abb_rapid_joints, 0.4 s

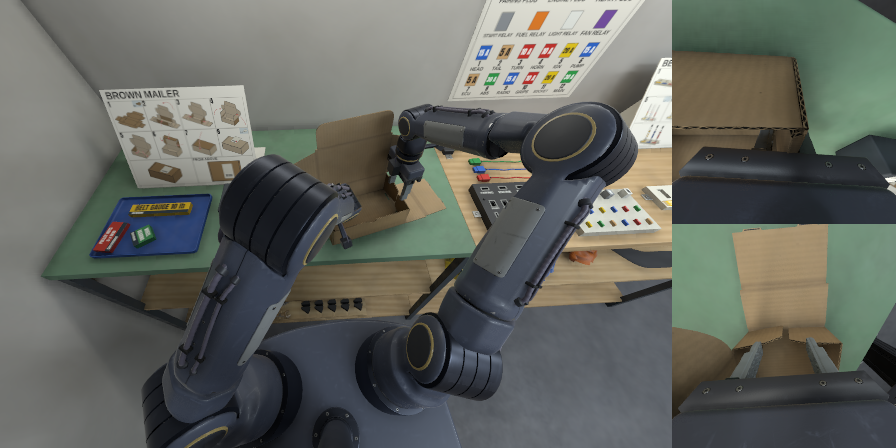R joints 18 35 21 86 -36 64 -85, 519 -279 84, 1 0 -100, -98 -20 -1, 63. L joints -63 59 -31 99 -26 28 73, 479 -49 24, 45 14 -88, -17 98 7, 23. Torso joints 510. Base. Head -9 56. Camera 40 -13 652, 55 -9 -83, -16 -99 0
T_ROB_R: MoveAbsJ [18.5,35.2,21.0,86.1,-36.1,64.4,-85.4], vmax, fine, tool0;
T_ROB_R: g_MoveTo 62.9;
T_ROB_L: MoveAbsJ [-62.9,59.2,-31.4,98.7,-26.2,28.2,72.8], vmax, fine, tool0;
T_ROB_L: g_MoveTo 23.5;
Set_torso [510.1];
Set_base [0.0,0.0,0.0];
Set_head [-9.0,56.1];

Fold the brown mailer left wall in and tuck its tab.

T_ROB_R: MoveAbsJ [18.6,36.0,20.7,86.1,-36.2,64.2,-85.5], vmax, fine, tool0;
T_ROB_R: g_MoveTo 63.5;
T_ROB_L: MoveAbsJ [-64.0,61.5,-32.5,97.7,-26.8,30.3,73.3], vmax, fine, tool0;
T_ROB_L: g_MoveTo 22.3;
Set_torso [508.9];
Set_base [0.0,-0.1,0.0];
Set_head [-9.2,56.1];
